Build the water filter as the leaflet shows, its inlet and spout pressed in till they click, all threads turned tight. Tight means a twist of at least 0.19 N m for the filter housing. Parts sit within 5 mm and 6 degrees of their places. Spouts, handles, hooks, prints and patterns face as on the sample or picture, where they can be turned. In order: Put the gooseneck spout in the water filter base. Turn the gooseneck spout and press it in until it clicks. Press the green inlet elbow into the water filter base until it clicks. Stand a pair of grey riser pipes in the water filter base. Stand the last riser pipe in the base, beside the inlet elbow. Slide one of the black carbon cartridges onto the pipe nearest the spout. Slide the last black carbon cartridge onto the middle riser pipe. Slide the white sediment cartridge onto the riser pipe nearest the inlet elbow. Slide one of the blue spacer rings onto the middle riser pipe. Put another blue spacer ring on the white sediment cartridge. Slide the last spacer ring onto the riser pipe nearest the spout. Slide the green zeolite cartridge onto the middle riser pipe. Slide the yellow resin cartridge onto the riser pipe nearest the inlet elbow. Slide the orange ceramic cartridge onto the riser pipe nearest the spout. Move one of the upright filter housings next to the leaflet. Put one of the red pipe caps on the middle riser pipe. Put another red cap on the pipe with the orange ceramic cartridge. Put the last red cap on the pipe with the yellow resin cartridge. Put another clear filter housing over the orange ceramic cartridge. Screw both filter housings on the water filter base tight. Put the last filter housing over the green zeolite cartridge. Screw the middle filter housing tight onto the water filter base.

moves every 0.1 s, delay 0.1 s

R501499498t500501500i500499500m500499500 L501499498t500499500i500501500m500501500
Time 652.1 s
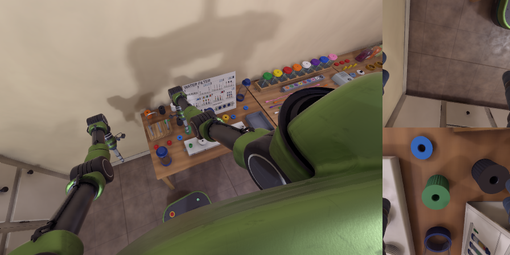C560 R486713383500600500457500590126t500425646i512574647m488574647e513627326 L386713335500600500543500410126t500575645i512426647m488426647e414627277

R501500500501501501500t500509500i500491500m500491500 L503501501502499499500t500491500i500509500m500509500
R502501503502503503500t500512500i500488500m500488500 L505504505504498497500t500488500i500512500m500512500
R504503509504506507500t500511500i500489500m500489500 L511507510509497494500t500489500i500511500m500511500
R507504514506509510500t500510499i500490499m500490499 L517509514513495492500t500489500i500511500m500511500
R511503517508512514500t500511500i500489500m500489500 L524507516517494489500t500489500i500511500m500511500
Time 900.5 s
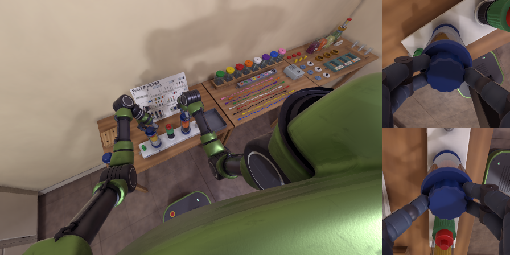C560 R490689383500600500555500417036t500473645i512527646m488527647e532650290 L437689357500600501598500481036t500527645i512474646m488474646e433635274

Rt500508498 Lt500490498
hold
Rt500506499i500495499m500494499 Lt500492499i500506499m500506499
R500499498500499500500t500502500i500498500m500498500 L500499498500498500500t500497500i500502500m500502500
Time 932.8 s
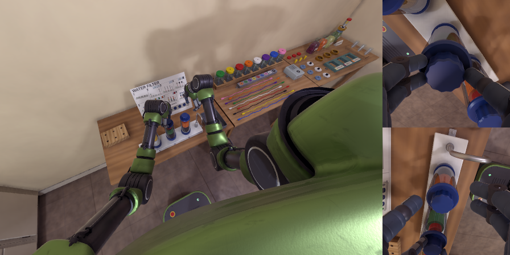C559 R501671389500600500568501427054t500464646i512535646m488535647e533648298 L463687371500600501528499596041t500529644i512471646m488471646e448640268

hold
Lt500498501i500504500m500503500
L500499498500502500500t500493499i500506499m500506499
L500500498500506500500t500484495i500513497m500512497
L500500498500524500500t500479492i500516495m500516495
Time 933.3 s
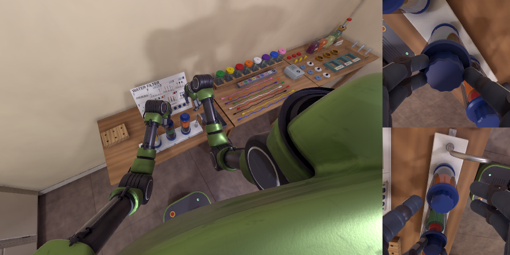C559 R501671389500600500568501427054t500464646i512535646m488535647e533648298 L463687371500600501530499596036t500527645i512473646m488473646e448640267

L500500497499544500500t500483494i500513497m500513497
L500499497500560500500t500484495
L500499497500568499500t500486496i500511498m500512498
L500499497500571499500m500511498
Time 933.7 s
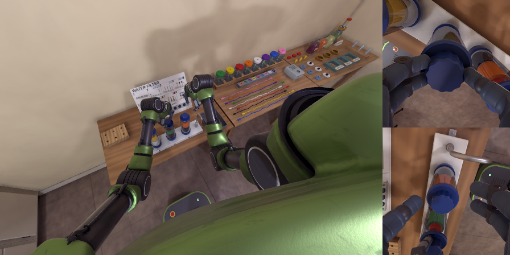C560 R501671389500600500568501427054t500464646i512535646m488535647e533648298 L463687370499600500573501568035t500526645i512474646m488474646e445637271

L500500497500572498500t500487497i500509498m500510498
L500500497500572498500t500488497m500509498
L499500497500572498500t500489497i500508498m500508498
L499500497500572499500t500490497i500507498m500507498
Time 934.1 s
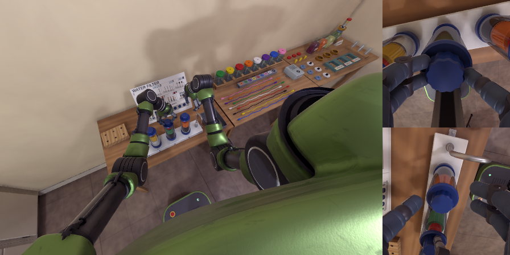C559 R501671389500600501568501427054t500464646i512535646m488535647e533648298 L463687370499600500600501497035t500527645i512474646m488474646e444628284

L499499496499569499500t500490498
L500499496499551499500i500506499m500506499
Lt500488498i500507499m500507499
hold
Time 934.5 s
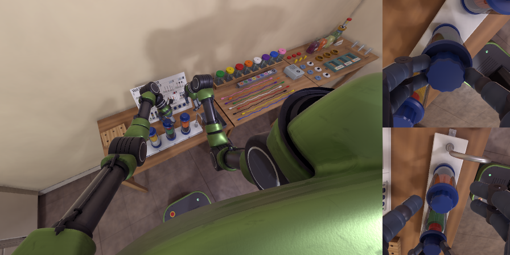C560 R501671389500600500568501427054t500464646i512535646m488535647e533648298 L463687370500600500581500441036t500527645i512474646m488474646e445614295

L499499496
Lt500491497i500507498m500507498
Lt500493498i500506499m500506499
Lt500495499i500504499m500504499
L499499497500498500500t500498500i500501500m500501500
L499499497500493500500t500501500i500499500m500499500
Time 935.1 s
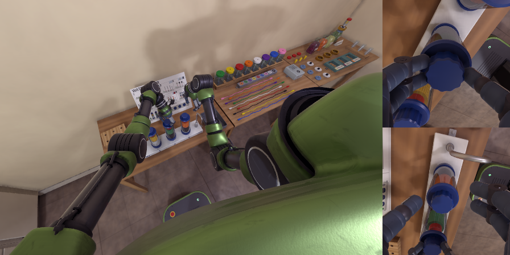C560 R501671389500600500568501427054t500464646i512535646m488535647e533648298 L463687370501600500579500438036t500527645i512474647m488473646e445613295

L499499498500476500500t500502500i500498500m500498500
L499500498500456500500t500503500i500497500m500497500
L499500498500440500500
L500499498500432500500m500499500
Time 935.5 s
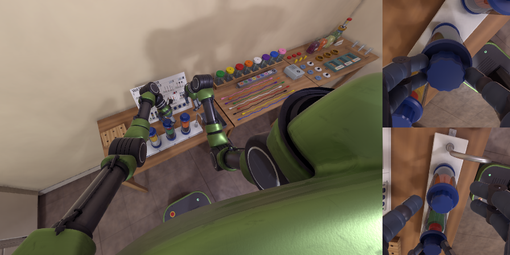C560 R501671389500600500568501427054t500464646i512535646m488535647e533648298 L463688370500600500593500462042t500530645i512471647m488471647e444622288

L500498498501430499500
L501498499501429499500
L500498499501429499500
L500498499501429499500t500499500
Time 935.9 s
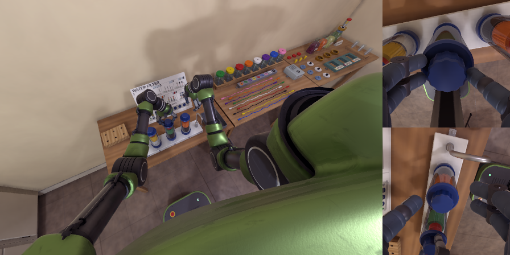C559 R501671389500600500568501427054t500464646i512535646m488535647e533648298 L463688370499600500593501536044t500531646i512470647m488470647e444634276

L500499499501429499500
L500499499501433499500
L500499500502451499500
L501498500502472500500
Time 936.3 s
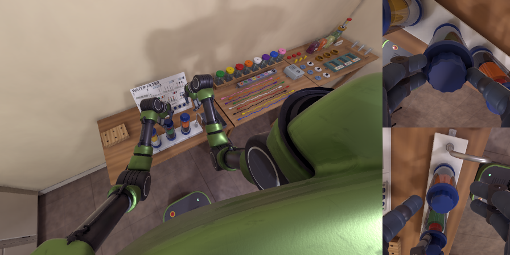C559 R501671389500600500568501427054t500464646i512535646m488535647e533648298 L463688370500600499544501590044t500531646i512470647m488470647e447640268

hold
hold
L500499498500499500500t500501500
hold
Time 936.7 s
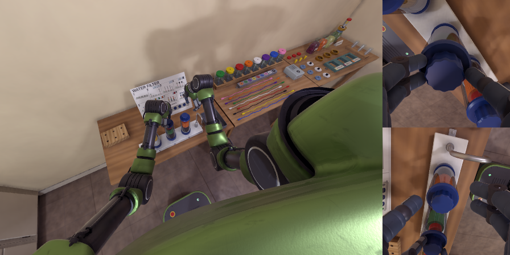C559 R501671389500600500568501427054t500464646i512535646m488535647e533648298 L463687371500600501528499596043t500530646i512470647m488470647e448640267

hold
L499500498500501500500t500496500i500504500m500504500
L499500498500506500500t500494499i500504499m500504499
L499500498500524500500t500497500i500503500m500503500
L500500498500544500500t500495499i500504499m500504499
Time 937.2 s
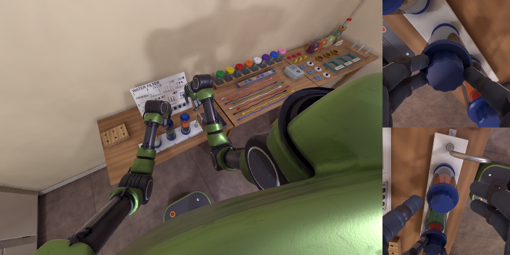C559 R501671389500600500568501427054t500464646i512535646m488535647e533648298 L463688370500600500534500594038t500528645i512473646m488473646e448640268

L500499498500560500500t500488497i500509498m500509498
L501499498500568499500t500483495i500512497m500511497
L500499498500571499500t500485496i500510498m500509498
L500499497500572499500t500486496i500509498
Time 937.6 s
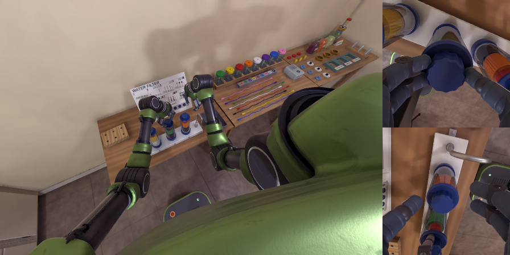C560 R501671389500600500568501427054t500464646i512535646m488535647e533648298 L463688370499600500585501552035t500527645i512475646m488474646e445635274

L500499497500572499500t500488497i500508499m500508499
L500499497500571499500t500489497i500507498m500507498
L500499497499571499500t500490498m500506499
L499499496499568499500t500491498i500506499
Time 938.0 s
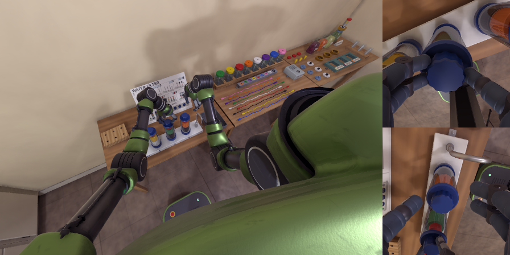C560 R501671389500600501568501427054t500464646i512535646m488535647e533648298 L463688370499600501598501478036t500527645i512475646m488474646e444624287

L500498496499550498500m500505499
L500498496499529498500t500492498i500505499
hold
L499499496500504500500
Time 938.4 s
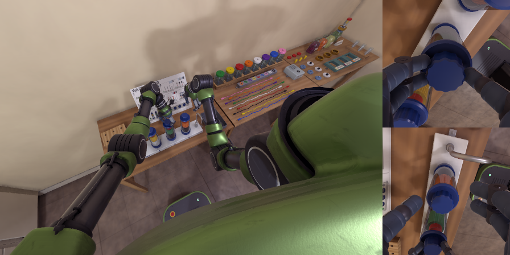C560 R501671389500600500568501427054t500464646i512535646m488535647e533648297 L463688370501600500579499439036t500527645i512474646m488474646e445613295

hold
hold
L499499497500498500500t500494499i500504499m500504499
L499499497500493500500t500498500i500502500m500501500
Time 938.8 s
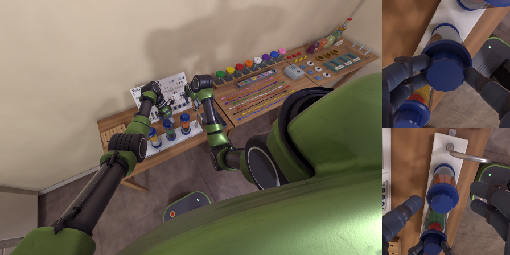C560 R501671389500600500568501427054t500464646i512535646m488535647e533648297 L463688370500600500579500438036t500527645i512474646m488473646e445613295

L499499498500475500500t500501500i500499500m500499500
L499499498500455500500t500502500i500498500m500498500
L499499498500439500500t500502500i500497500m500498500
L500498498500432500500i500498500
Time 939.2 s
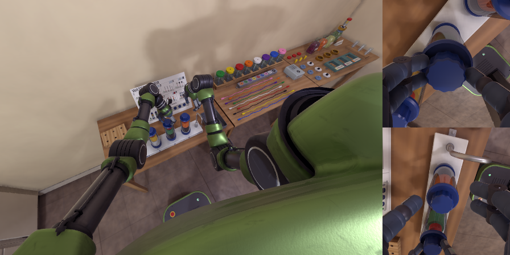C560 R501671389500600500568501427054t500464646i512535646m488535647e533648298 L463688370499600500596500471041t500530646i512472647m488472646e444622289

L500498499501430499500
L501498499501429499500
L500499499501429499500t500500499
L500499499501429499500
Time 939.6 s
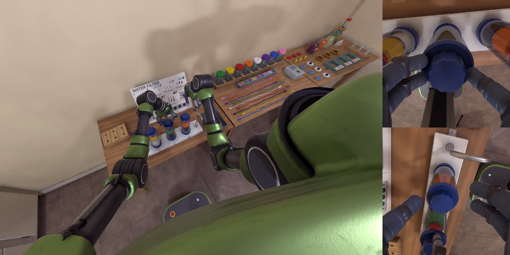C559 R501671389500600500568501427054t500464646i512535646m488535647e533648298 L463688370499600499589501545043t500531646i512471647m488471646e444634276

L500499499501429499500
L501498499502433499500
L501498499502451500500
L501498499502472500500
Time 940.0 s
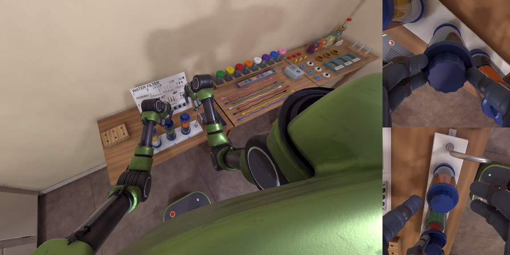C559 R501671389500600500568501427054t500464646i512535646m488535647e533648298 L463688370500600500538500593043t500531645i512471647m488471646e447640268

L500499499501488500500i500499500
Lt500500501
Lm500499500
hold
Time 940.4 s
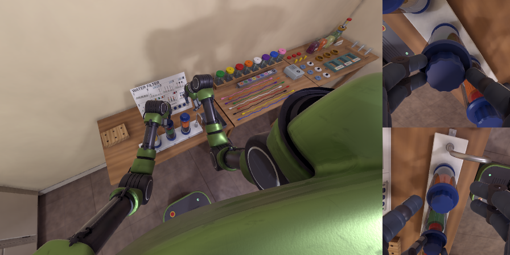C559 R501671389500600500568501427054t500464646i512535646m488535647e533648298 L463688370500600501528499596043t500531645i512470647m488471646e448640267

Lt500496500i500504500m500503500
L500499498500502500500t500497499i500503499
L500499498500506500500t500490497i500508498m500508498
L500499498500524500500t500498500i500502500m500501500
L500499498500544500500t500491498i500507499m500506499
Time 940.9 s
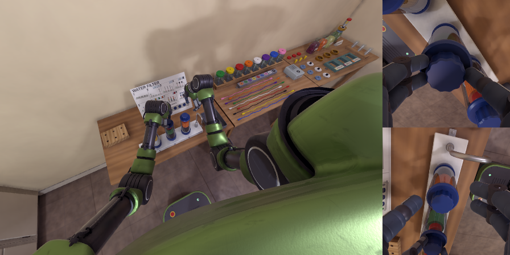C559 R501671389500600500568501427054t500464646i512535646m488535647e533648298 L463688370500600500531500595038t500528645i512473646m488473646e448640268

L500499498500560500500t500484495i500512497m500511497
L500500498500568499500t500481493i500514496m500514496
L500499498500571499500t500482495i500512497m500512497
L500499497500572499500t500484496m500511498
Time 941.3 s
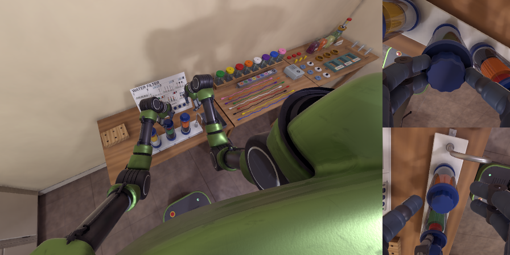C560 R501671389500600500568501427054t500464646i512535646m488535647e533648298 L463688370499600500580501560035t500527644i512475646m488474646e445635274

L500499497500572499500t500485496i500510497m500510497
L500499497500572498500t500486497i500510498m500510498
L500499497499571498500t500487497i500509498m500509498
L499499496499568498500
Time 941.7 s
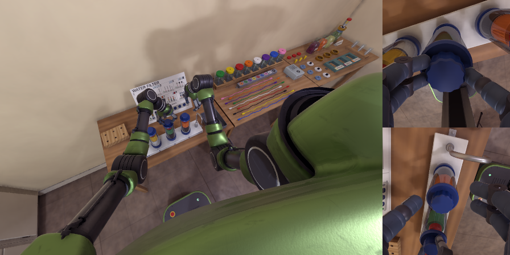C560 R501671389500600501568501427054t500464646i512535646m488535647e533648298 L463688370499600500599501487036t500527645i512474646m488474646e444624287

L500499496499550499500t500488497i500508498m500508498
hold
hold
L499498496500504500500m500508498
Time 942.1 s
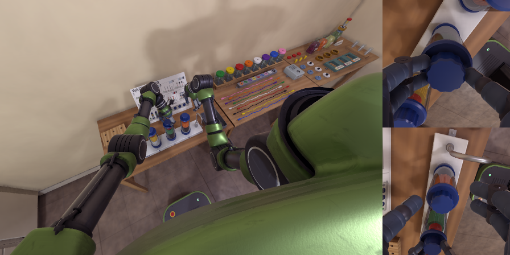C560 R501671389500600500568501427054t500464646i512535646m488535647e533648298 L463688370500600500580499440036t500527645i512474646m488474646e445613296

Lt500489497
hold
hold
L499499497500498500500t500491498i500506499m500506499
L499499497500493500500t500497500i500502500m500502500
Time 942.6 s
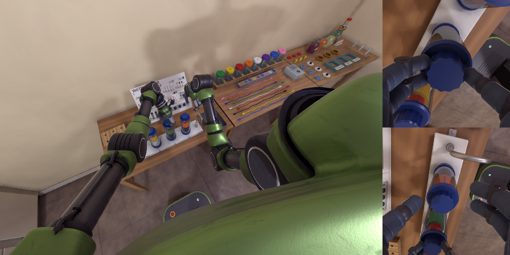C560 R501671389500600500568501427054t500464646i512535646m488535647e533648297 L463688370500600500578500438036t500527645i512474646m488474646e445613295

L499499498500475500500t500501500i500499500m500499500
L499499498500455500500t500502500i500498500m500498500
L500499498500439500500
L500499498501432499500
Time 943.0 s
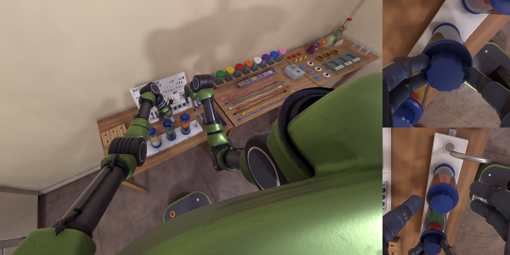C560 R501671389500600500568501427054t500464646i512535646m488535647e533648298 L463688370499600500593500462040t500530645i512472646m488472646e444622289

L500498499501430499500
L500498499501429499500
L500498499501429499500
L500499499501429499500
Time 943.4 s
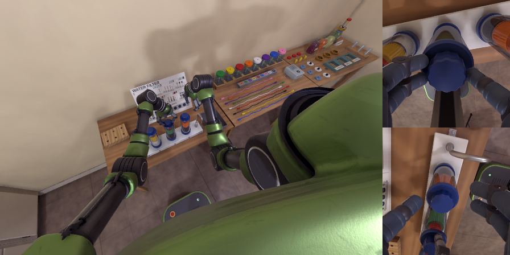C559 R501671389500600500568501427054t500464646i512535646m488535647e533648298 L463688370499600500593501536042t500531645i512472646m488472647e444634276

L500499499501429499500
L500498499501433499500
L500498499502451499500t500499499
L501498499502471500500
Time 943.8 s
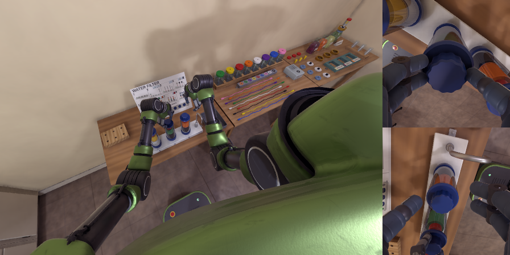C559 R501671389500600500568501427054t500464646i512535646m488535647e533648298 L463688370500600499544501590042t500530645i512472646m488472647e447639268

hold
hold
hold
Lt500500501
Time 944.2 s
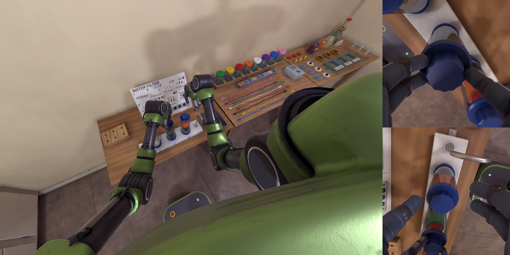C559 R501671389500600500568501427054t500464646i512535646m488535647e533648298 L463688370500600501528499596041t500530644i512472646m488471647e448640267

Lt500498501i500503500m500503500
L499499498500502500500t500497500m500504499
L499500498500506500500t500488497i500510498m500510498
L500500498500524500500t500480493i500516495m500516495
L500500498499544500500
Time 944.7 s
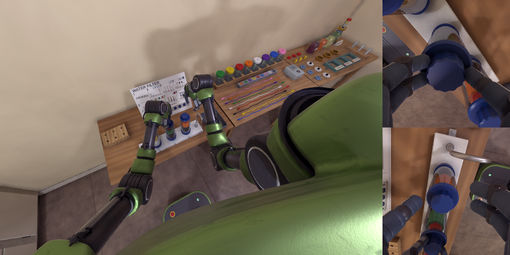C559 R501671389500600500568501427054t500464646i512535646m488535647e533648298 L463688370500600501534500594036t500528644i512475646m488474646e448640268

L500500498500560500500t500482494m500515496
L500499498500568499500t500483495i500513497m500513497
L500499497500571499500t500484496
L500499497500572499500t500485496i500512497m500512497
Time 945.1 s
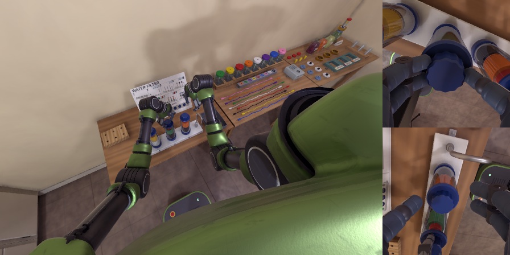C560 R501671389500600500568501427054t500464646i512535646m488535647e533648298 L463688370499600500585501553035t500527644i512475646m488474646e445635274

L500499497500572499500
L500500497500572498500t500486496i500510497m500511497
L500500497499572498500t500487497m500510498
L500499496499568499500
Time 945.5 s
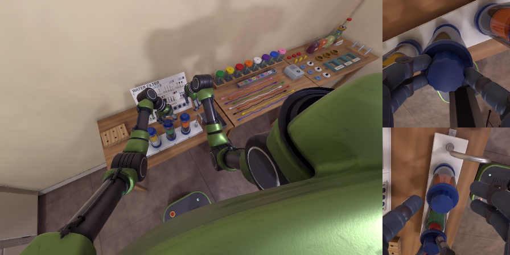C559 R501671389500600501568501427054t500464646i512535646m488535647e533648298 L463688370500600501598501478036t500528644i512475646m488474646e444624287

L500499496499550499500i500509498
L500499496499530499500t500488497
Lm500510498
Lm500509498
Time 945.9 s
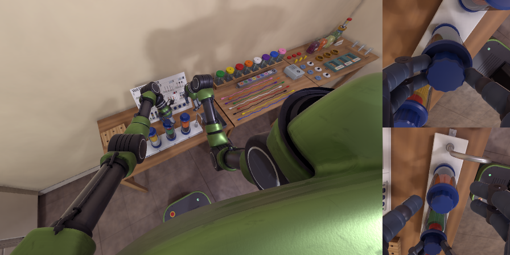C560 R501671389500600500568501427054t500464646i512535646m488535647e533648298 L463688370501600500579499439036t500528644i512475646m488474646e445613296

hold
hold
L499499497500498500500t500492498i500507498m500507498
L499499497500492500500t500497500i500502500m500502500
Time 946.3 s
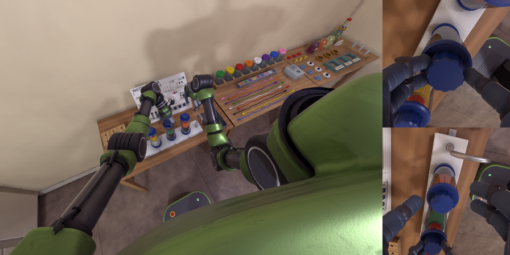C560 R501671389500600500568501427054t500464646i512535646m488535647e533648298 L463688370501600500578499438036t500528644i512474646m488474646e446612296

L499499497500474500500t500501500i500499500m500499500
L499499498500455500500t500502500i500498500m500498500
L499500498500440500500
L500499498500432500500
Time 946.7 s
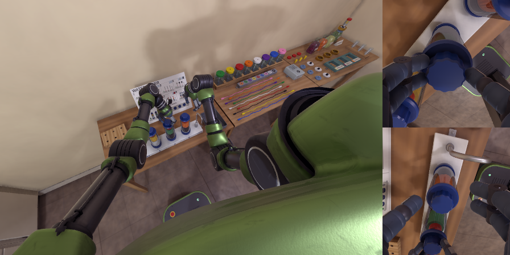C560 R501671389500600500568501427054t500464646i512535646m488535647e533648298 L463689370500600500596500471041t500530645i512473647m488472646e444622289

L500498498500430499500
L501498499501429499500
L500498499501429499500
L500499499501429499500
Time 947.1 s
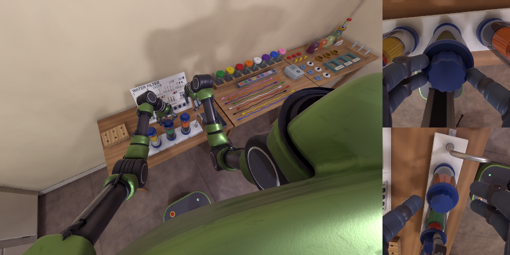C559 R501671389500600500568501427054t500464646i512535646m488535647e533648298 L463689370499600499589501545041t500531645i512472646m488472646e444634276

L500499499501429499500
L500499499502433500500
L500498499502451500500
L501498499502471500500
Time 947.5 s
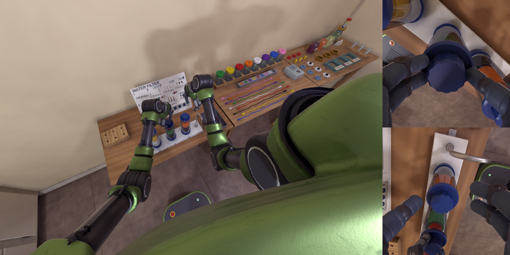C559 R501671389500600500568501427054t500464646i512535646m488535647e533648298 L463689370500600500538501593041t500531645i512472646m488472646e447640268

hold
L500499499i500498500m500499500
hold
hold
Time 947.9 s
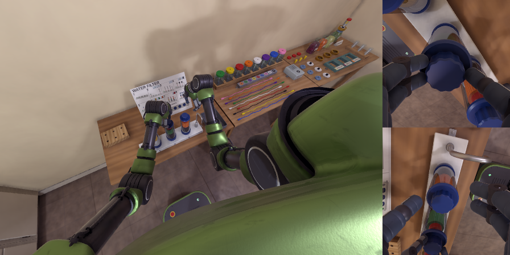C559 R501671389500600500568501427054t500464646i512535646m488535647e533648298 L463688371500600501528499596042t500530645i512471647m488471646e448640267

L500499498500502500500t500497501i500503500m500503500
L500499498500507500500t500498500i500503500m500502500
L500500498500524500500t500491498i500508498m500508498
L500500498500544500500t500484495i500513497m500513497
L500500498500560500500t500482494i500515496m500515496
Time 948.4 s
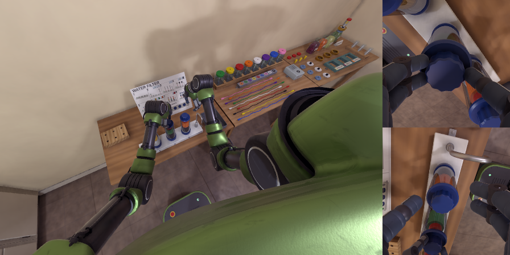C559 R501671389500600501568501427054t500464646i512535646m488535647e533648298 L463688370500600500540500592037t500528645i512474646m488473646e447639268

L500499498500568499500
L500499498500571499500t500484495i500512497m500512497
L500499497500572498500t500485496i500511497m500511497
L500499497500572499500t500486497m500510498
